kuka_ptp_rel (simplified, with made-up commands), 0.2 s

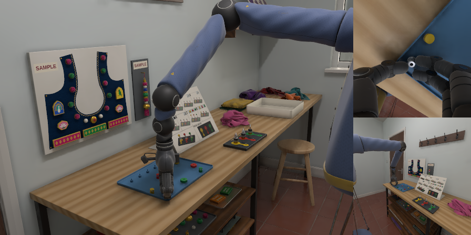R joints 103 -1 -129 96 -50 9 -126, 685 141 14, 0 0 -100, 67 -74 0, 9, tips 0 -18 159, 15 15 161, -15 11 160. Torso joints 730. Camera 3 915 581, 61 -75 -26, -78 -62 -4

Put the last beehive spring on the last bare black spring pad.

GRIP(5.2)
SET_thumb({thumb_x 0.0, thumb_y 3.7, thumb_z -1.1})
SET_index({index_x 0.0, index_y -3.5, index_z -0.3})
SET_middle({middle_x 0.0, middle_y 1.2, middle_z -0.5})
